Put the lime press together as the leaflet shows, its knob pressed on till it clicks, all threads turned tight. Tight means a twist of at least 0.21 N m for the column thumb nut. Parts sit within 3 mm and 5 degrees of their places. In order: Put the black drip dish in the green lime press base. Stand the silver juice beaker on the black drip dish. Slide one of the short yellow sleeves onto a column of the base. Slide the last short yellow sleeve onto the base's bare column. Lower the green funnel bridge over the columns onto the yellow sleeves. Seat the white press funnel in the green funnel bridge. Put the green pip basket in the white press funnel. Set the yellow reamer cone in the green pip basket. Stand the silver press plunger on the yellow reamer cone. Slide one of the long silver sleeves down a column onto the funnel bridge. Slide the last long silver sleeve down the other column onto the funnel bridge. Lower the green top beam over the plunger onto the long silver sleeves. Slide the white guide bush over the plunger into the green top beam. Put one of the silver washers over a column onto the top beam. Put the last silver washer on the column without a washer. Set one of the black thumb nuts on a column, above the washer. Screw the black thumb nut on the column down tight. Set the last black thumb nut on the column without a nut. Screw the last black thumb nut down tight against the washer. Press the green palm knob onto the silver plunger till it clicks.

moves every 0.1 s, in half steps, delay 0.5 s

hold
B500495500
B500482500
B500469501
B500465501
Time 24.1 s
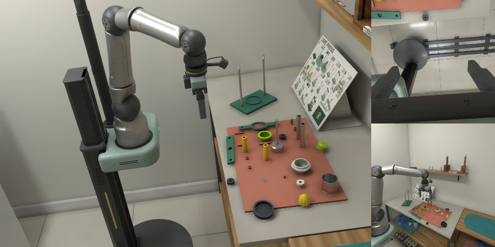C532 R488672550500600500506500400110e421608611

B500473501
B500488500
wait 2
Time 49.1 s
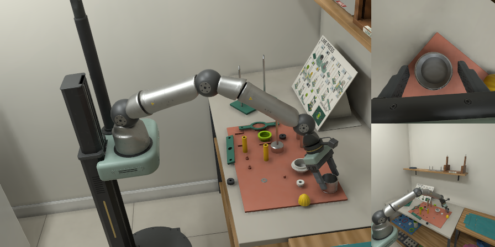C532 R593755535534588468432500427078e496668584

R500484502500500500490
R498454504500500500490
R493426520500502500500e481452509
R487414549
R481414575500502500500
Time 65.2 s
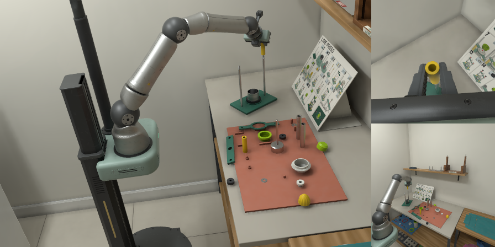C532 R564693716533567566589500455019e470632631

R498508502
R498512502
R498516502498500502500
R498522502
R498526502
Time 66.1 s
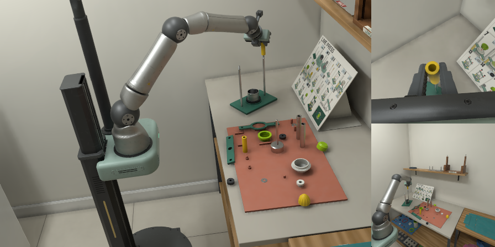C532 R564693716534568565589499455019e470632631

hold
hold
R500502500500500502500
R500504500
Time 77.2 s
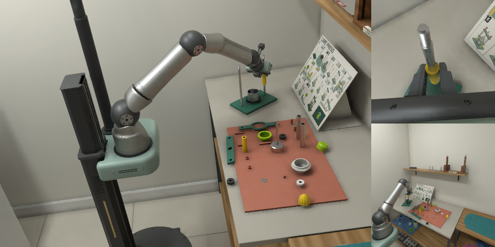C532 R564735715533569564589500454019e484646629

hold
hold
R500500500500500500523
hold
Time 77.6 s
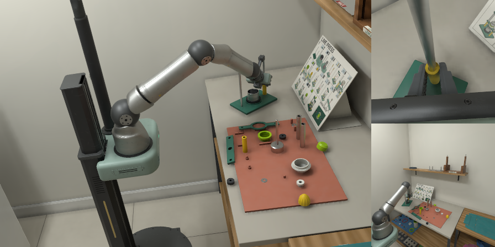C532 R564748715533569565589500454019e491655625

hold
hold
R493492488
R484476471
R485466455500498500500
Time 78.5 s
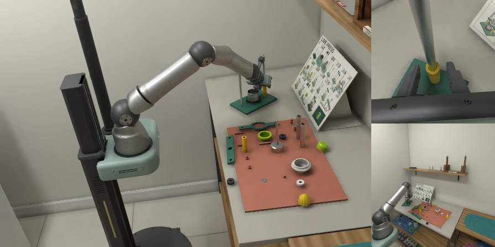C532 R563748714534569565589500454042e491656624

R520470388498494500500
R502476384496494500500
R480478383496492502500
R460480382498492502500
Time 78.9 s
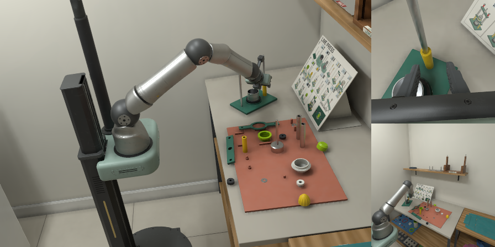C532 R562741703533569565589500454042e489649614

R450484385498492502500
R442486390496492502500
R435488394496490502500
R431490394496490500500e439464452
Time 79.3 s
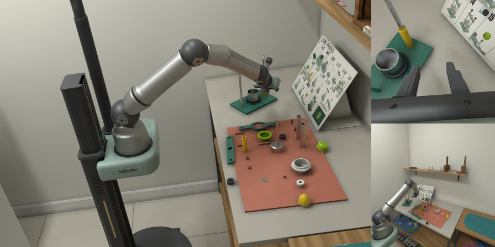C532 R566735678530570565591499458042e485643600

R431496394496490502500
R433502396498492502500
R435510392498492502500
R438516390498492502500
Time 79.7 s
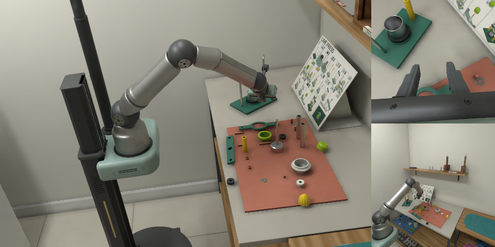C532 R556731653526572565593500464042e474636584

R442524392498492502500
R448534391498492502500
R455542397498494502500
R466540412498496502500
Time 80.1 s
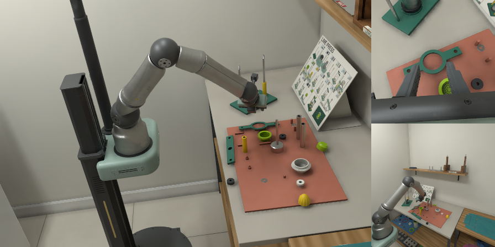C532 R541730630521574564595499470042e461629573

R476534436498496500500
R485522461
R495510484
hold
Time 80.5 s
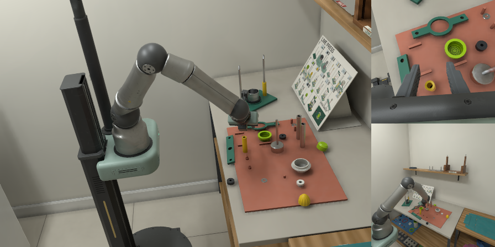C532 R528735606517575564597500475042e452629563

hold
hold
R508514526
R514528551
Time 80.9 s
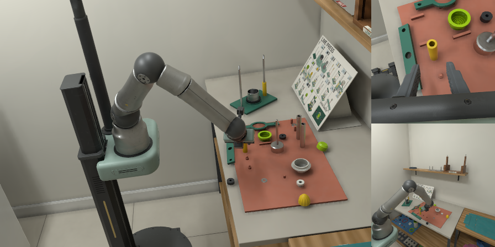C532 R522742591515575564598500478042e450633555

R514532559500500502500
R512528551
R508522536
R506514524
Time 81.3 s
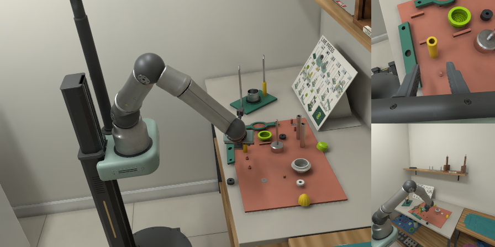C532 R522742590515575564598500478042e450633555

hold
hold
R500500500
hold
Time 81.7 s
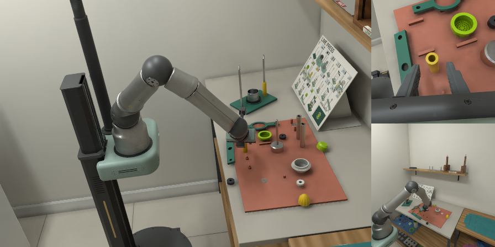C532 R525748602514575564598501478042e457637556

R500500500500500500460
R500500500500500500460
R500500500500500500476
hold
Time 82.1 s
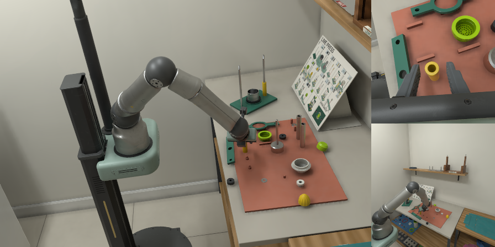C532 R526750605514575564597501478042e459638556

R500496500
R500470502
R501440510
R504416534500496500500
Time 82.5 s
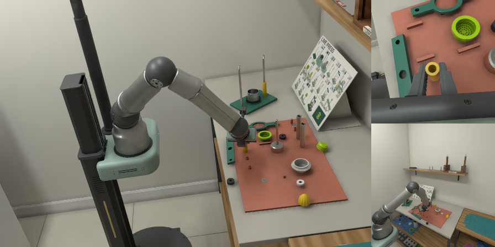C532 R526750605514575564597501478018e459638556

R510406559500494500500e476446566
R513406579500492500500
R514408591500490500500
R515412595500490500500
R515416599500490500500
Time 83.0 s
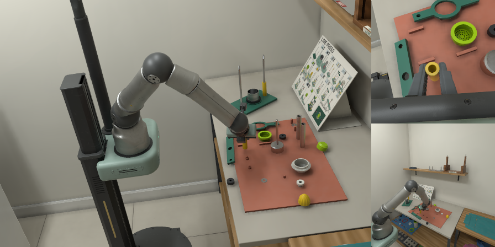C532 R526744606515575564597500477018e456634559

R513418601500490500500
R511420601500490500500
R507420602502488500500
R505420602502488498500
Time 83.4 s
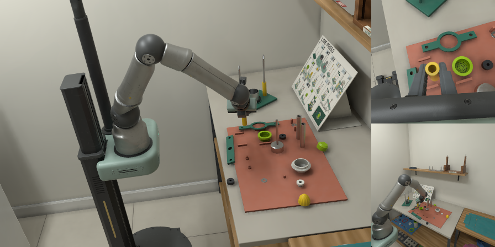C532 R529723622511576564599500483018e451623574

R503424604502490498500
R499430608502490500500
R500444614502490500500
R500462618502492500500
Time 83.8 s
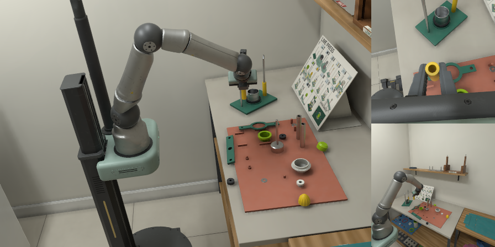C532 R531705644506576564600500491018e450618586

R500486612500494500500
R501510596500496500500
R500528562502498500500
R500534530502498498500
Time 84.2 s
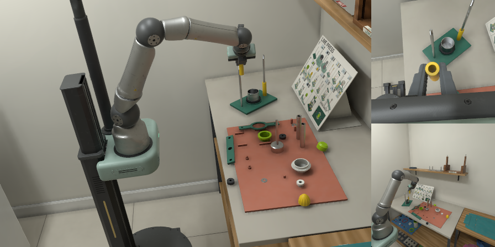C532 R532688667500576565600500500018e452618595

R501522508
R500508502500500500500
hold
R500500498
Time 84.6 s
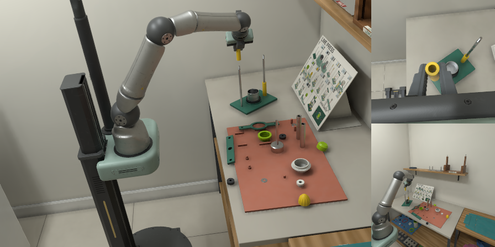C532 R532684691497576565600500505018e460621603

hold
hold
R500502500
R500508500
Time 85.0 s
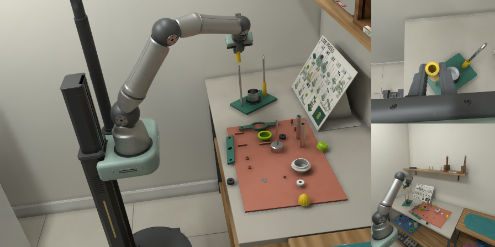C532 R532689695497575566600500506018e463623605

R500512500
R500510500
R500510500
R500510500
R500510500
R500510500
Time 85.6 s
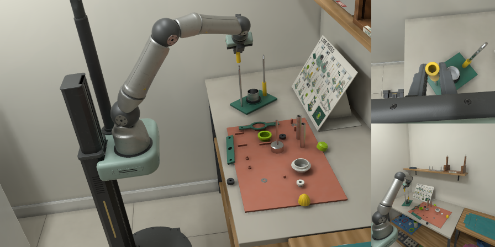C532 R532690695497575566600500506018e463623605

R500512500
R500512500
R500500500
hold
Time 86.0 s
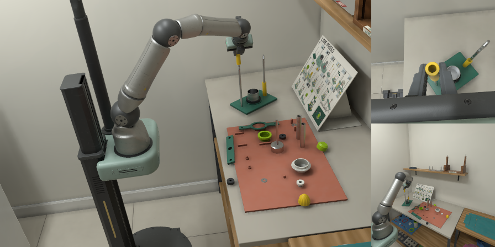C532 R532692695496575566600500506018e464624604

hold
hold
hold
hold
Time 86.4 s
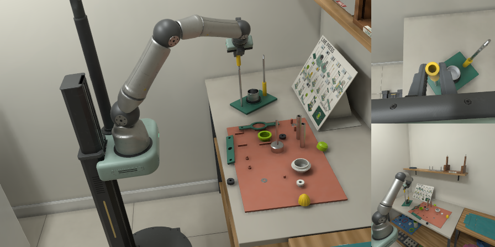C532 R532693695497575566600499506018e464624604

hold
R500504500
R500508500500500502500
R500512500
R500516500
R500522500
R500500500
hold
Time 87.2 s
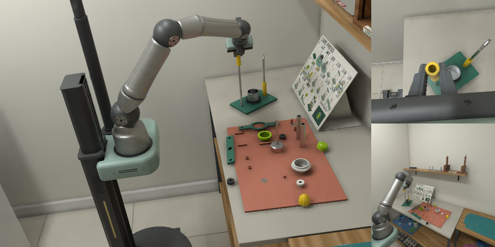C532 R532693695497575566600500506018e464624604

R500502502
hold
hold
hold
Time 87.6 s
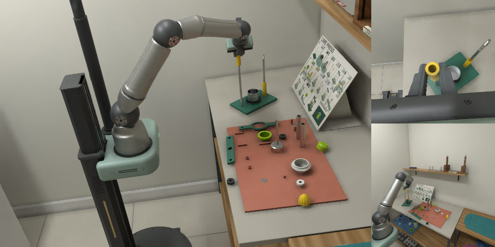C532 R532693695497575566600500505018e465624604

hold
R500504500
hold
R500506502
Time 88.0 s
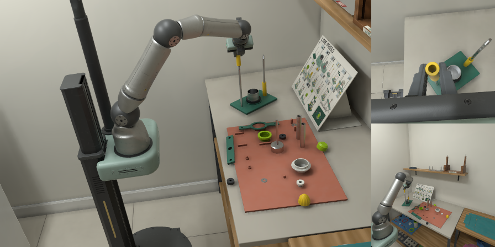C532 R532693695496576565600501506018e465624604

hold
R500504502
R500504502
R500506502
R500506502
R500508502
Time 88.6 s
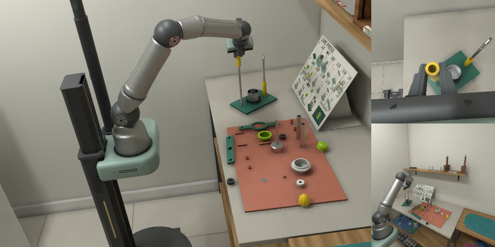C532 R532694695496576565600501506018e465624604

R500508502
R500506502
R500506502
R500506502
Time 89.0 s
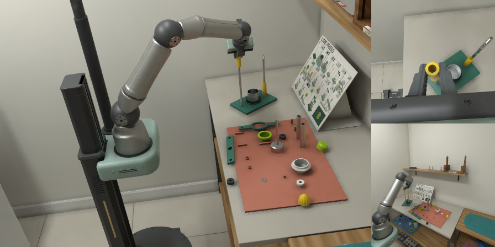C532 R532695695496576565600501506018e465625604

R500506502
R500506502
R500506502
R500506502
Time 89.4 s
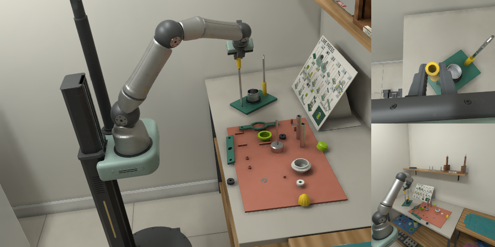C532 R532697695496576565600501506018e466625604

R500506502
hold
hold
R500508502
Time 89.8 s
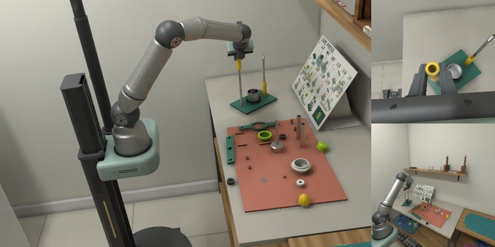C532 R532698695496576565600501506018e466625604

hold
R500506500
R498506502
R498506504
R500506504
R502506504
hold
R502508502
R504506500
hold
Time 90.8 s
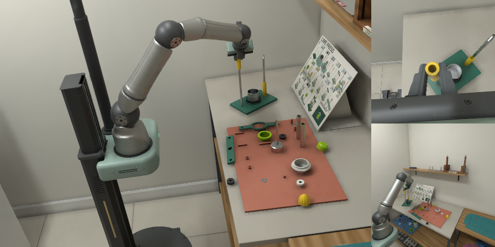C532 R532698695496575566600500505018e466625604

R502506500
R500506498
hold
R498508498
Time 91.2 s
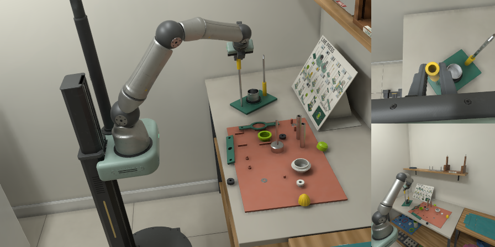C532 R532698695496575565600501506018e466625604

hold
R496506498
R496506500
R496506502
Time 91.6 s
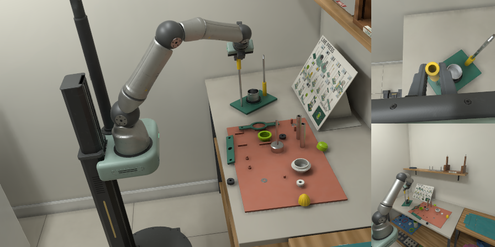C532 R532698695496575566600501506018e466625604

R498504502
R500502500500500500500
R500504500
R500506500500500498500
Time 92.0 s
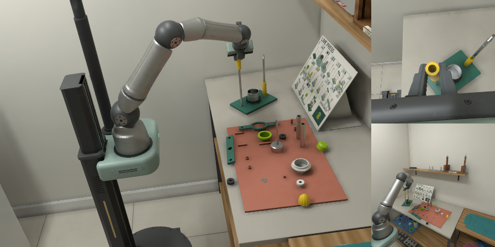C532 R532698695496575566600500505018e466625603

R500506500
R500506500
R502508500
R502508500502500498500
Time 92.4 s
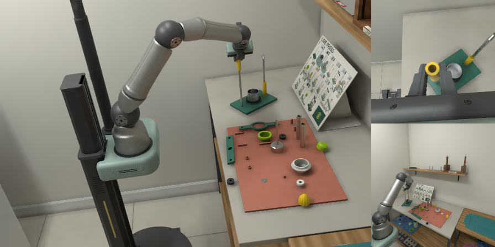C532 R532699695497576565600500505018e466625604

R500506500
R500506500
R500508502
R500508500
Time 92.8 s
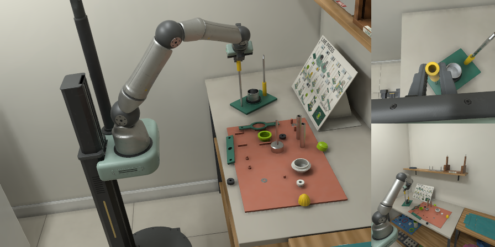C532 R532700695497576565600499505018e466625604

R500506500
R500506500
R500508502
R500508502
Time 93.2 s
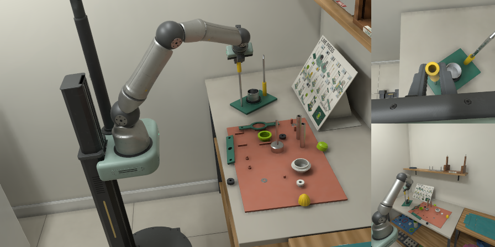C532 R532702695498575566600498505018e467626603

R500506500502500500500
R500506500
R500508502
R500508502
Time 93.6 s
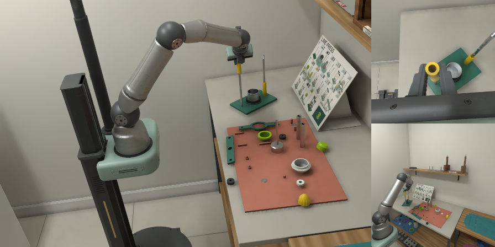C532 R532703695498575566600498505018e467626603

R500508502
R500508500
R500506500
R500506500
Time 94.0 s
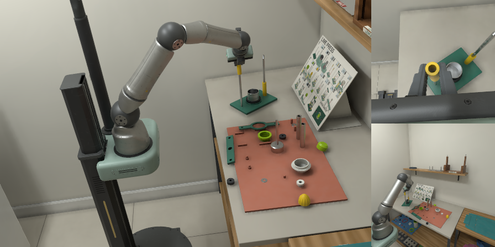C532 R532705695498575566600498505018e468627603

R500508500
R500508500500500498500
R500506500
R500506502
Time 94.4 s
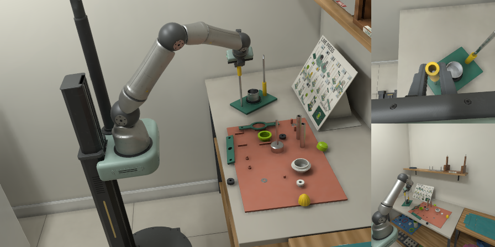C532 R532706695498575566600498505018e469627602

R502508502
R500506502502500500500
R500506500
R500506500
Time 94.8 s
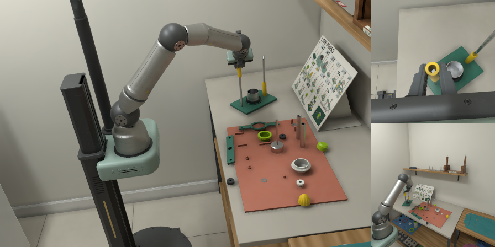C532 R532708695498575566600497505018e469628602

R500506502
R500506502
hold
R500504500
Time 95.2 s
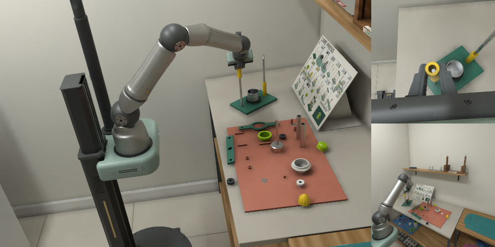C532 R532709695498575567600497505018e470628602

R500504500
hold
R500504500500500500500
R500504500
